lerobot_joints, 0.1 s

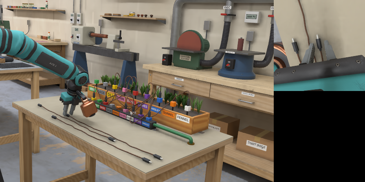R joints -1 4 112 23 62 91, 679 89 21, 6 35 -93, 98 -18 0, 29. Camera -398 -1068 505, 81 55 -22, 57 -82 6
{"j1.pos": -1.0, "j2.pos": 4.2, "j3.pos": 111.5, "j4.pos": 23.4, "j5.pos": 62.1, "j6.pos": 90.8, "grip.pos": 26}

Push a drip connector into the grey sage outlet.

{"j1.pos": -1.0, "j2.pos": 4.3, "j3.pos": 112.2, "j4.pos": 23.9, "j5.pos": 61.2, "j6.pos": 90.1, "grip.pos": 26}
